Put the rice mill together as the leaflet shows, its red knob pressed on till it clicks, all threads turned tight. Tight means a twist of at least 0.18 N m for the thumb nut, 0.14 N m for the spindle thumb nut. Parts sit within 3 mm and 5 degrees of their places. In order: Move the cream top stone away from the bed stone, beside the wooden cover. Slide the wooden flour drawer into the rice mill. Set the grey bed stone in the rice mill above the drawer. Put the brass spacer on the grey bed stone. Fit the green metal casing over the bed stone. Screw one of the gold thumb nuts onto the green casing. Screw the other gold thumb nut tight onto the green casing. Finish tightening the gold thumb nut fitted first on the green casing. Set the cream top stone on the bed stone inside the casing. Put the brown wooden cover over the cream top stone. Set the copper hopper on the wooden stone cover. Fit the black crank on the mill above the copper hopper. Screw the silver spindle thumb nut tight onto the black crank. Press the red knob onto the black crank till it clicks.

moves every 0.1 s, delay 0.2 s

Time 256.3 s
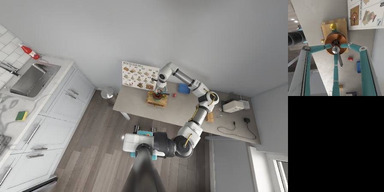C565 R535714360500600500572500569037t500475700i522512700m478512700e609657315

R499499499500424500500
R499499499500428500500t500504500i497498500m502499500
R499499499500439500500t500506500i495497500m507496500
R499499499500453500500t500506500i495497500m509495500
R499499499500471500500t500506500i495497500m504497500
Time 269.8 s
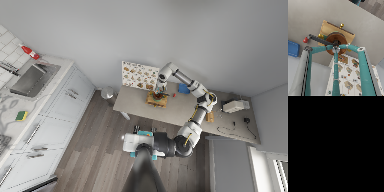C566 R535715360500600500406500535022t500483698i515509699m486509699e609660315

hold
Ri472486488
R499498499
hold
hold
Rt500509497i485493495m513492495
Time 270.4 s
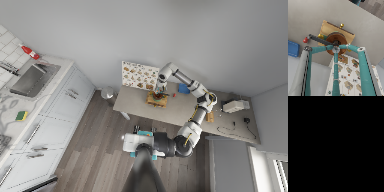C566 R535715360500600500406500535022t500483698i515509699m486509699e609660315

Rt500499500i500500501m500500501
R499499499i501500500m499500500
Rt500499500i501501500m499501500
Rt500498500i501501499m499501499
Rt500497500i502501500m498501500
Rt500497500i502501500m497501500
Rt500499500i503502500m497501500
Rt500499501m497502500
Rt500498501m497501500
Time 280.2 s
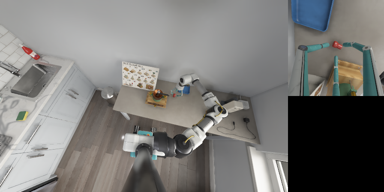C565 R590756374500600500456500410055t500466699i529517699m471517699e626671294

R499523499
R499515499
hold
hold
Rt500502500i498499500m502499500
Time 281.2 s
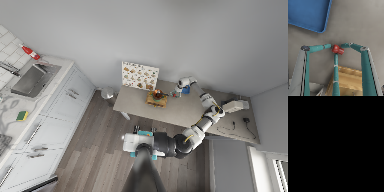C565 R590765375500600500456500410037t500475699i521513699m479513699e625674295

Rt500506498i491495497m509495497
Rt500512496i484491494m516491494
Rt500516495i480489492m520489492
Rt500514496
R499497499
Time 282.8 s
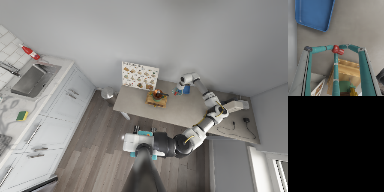C565 R590750375500600500456500410022t500483698i515509698m485509698e627669294

hold
R499496499500499502500
R500493499501497504500
R500489499502495507500
R501485498503492509500
R500481497504489512500
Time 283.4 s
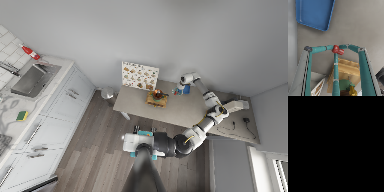C565 R590749375497600500457499410022t500483698i515509698m485509698e628669293

R500478496506486514500
R499476495507484516500
R498474495510482517500
R496472493512480518500
R495470492514478519500
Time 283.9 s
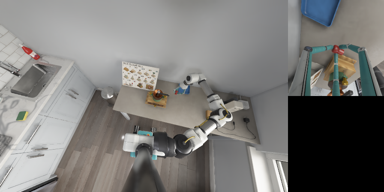C565 R589743374483598504470499405022t500483698i515509698m485509698e631668287

R493469490517477519500
R492468489519476519500
R490468488521475519500
R487468486523475519500
R485469485526475519500
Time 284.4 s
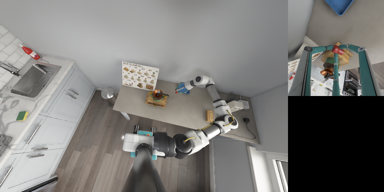C565 R586732372457590513497513401022t500483698i515509698m485509698e636669276

R484470484527476518500
R483471483529477518500
R482473483530479517500
R481476483530481516500i481491493m519490493
R480478483531483515500
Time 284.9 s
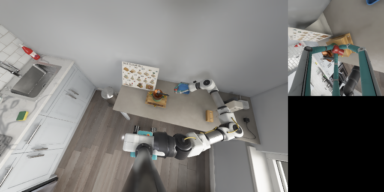C565 R578718367430568521523550417022t500483698i515509698m485509698e640670261

R480481483530486515500e504498475
R480483484530488514500
R481486484529491513500
R482490485527493512500
R483493486526495511500
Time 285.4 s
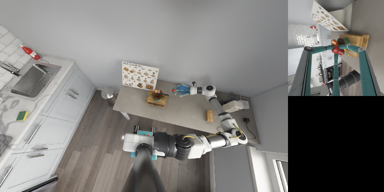C565 R570709362415545526526580445022t500483698i515509698m485509699e641669253

R485496487524497510500
R487498489522500509500
R488500490520502508500
R489502491518503506500
R491505493516504505500
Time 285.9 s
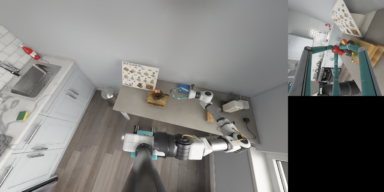C565 R563705357408521532515597479022t500483698i515509698m485509699e642669245

R493505494512504504500
R494506495508503503500
R496505496
R497505498502501501500t500512496m520490492
R497504498
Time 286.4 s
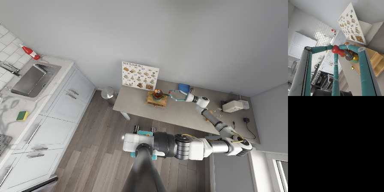C565 R561707355408509539508600496022t500483698i515509698m485509699e642669243

R498504499
R498502499
hold
hold
hold
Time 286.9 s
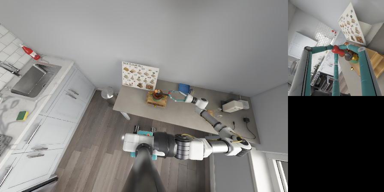C565 R561708355409508540507600497022t500483698i515509698m485509698e642669243

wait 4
R499504499
R500509499501500501500
R499511499
R499511499
R498509499
R498508499
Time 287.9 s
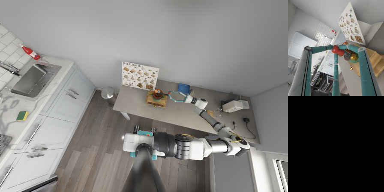C565 R561711355408507540507600498022t500483698i515509698m485509698e641671243

R498506499
hold
hold
hold
hold
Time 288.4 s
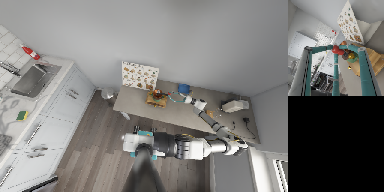C565 R561714355408507540506600498022t500483698i515509698m485509698e641674244

R499502499
R498505499
R498508499
R498509499
R498509499
R498509499
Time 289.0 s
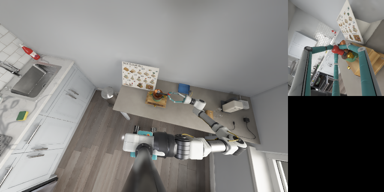C565 R560716355408506540506600498022t500483698i515509698m485509698e641675244

R498511500i480492493m520492493
R498512500
R498512499i481495493m520495493
R497512499
R497511499
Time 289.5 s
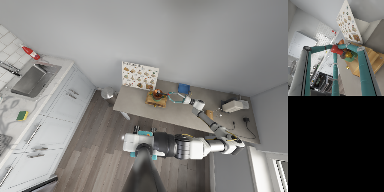C565 R560718356408506540506600499023t500479699i515505698m485506698e640677245

R497509499t500518495m519497494
R498505499i482494494m518494494
R498501499
R498497499
R498493499
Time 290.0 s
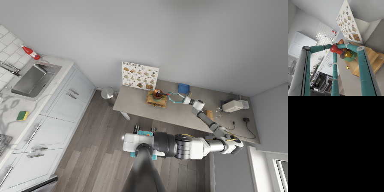C565 R560719356408505540505600499023t500477699i515503698m485504698e640678245

R498490499500500499500
R498488499t500516496i481492493m519492493
R498487498t500514496i481490492m520489492
R499487498
R499489499m519489492
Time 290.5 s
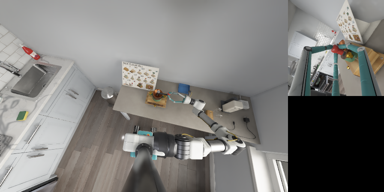C565 R560716355408506540506600498022t500481698i515507699m485508698e640675244

hold
hold
R500497499
hold
hold
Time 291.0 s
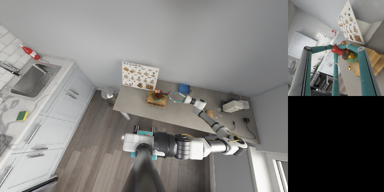C565 R560714355408507540506600498022t500481698i516507699m485508698e641674243

R500500498
R500502498t500509497i484492494m514491494
Rt500503499i495497498m505497498
Rt500499500i501500500m499500500
R499500499t500499500i501500500m499501500
Rt500498500i501501500m499501500
Rt500497500i502501500m499501500
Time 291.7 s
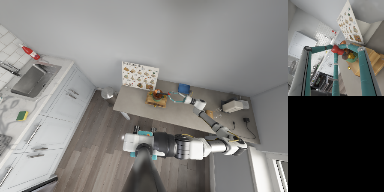C565 R561714355408506540506600499025t500481698i517508699m484509699e641674243

Rt500494500i506503500m495503500
Rt500493501i508506500m491504500
Rt500494501i507506500m492504500
Ri503503500m496502500
R500499499
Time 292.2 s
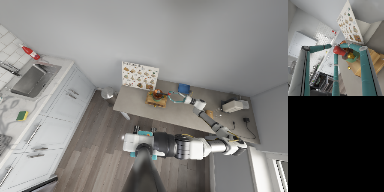C565 R561715355408506540506600499042t500473699i525513699m476513699e641674244

R506498496m501500500
R514497492i499500500
R522496488
R527493486t500496500i502501500m497502500
R530487485t500490500i507504500m493504500
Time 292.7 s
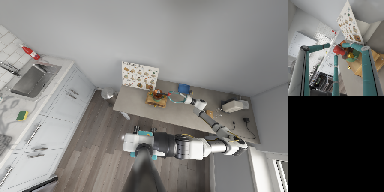C565 R562714354408506540506600499047t500471699i526515699m474515699e641673243

R533479485t500488500i510506500m490506500
R533473484t500492500
R532469484
R529470486
R524474488
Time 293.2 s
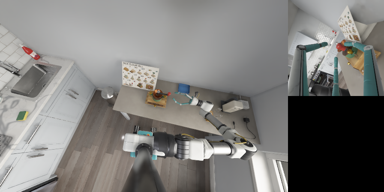C565 R574710349409506540506600499068t500459699i535520699m465520699e643662239

R516482492
hold
hold
hold
hold
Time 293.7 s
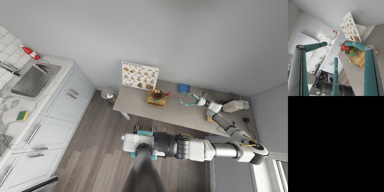C565 R583701345408507540506600498070t500459699i536521699m464521699e643651237

hold
hold
hold
hold
hold
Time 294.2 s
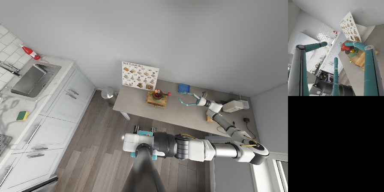C565 R583701345408506540506600499070t500459699i536521699m464521699e643651237

hold
hold
hold
hold
hold
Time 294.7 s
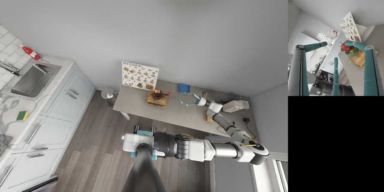C565 R583701345408506540506600499070t500459699i536521699m464521699e643651237

done
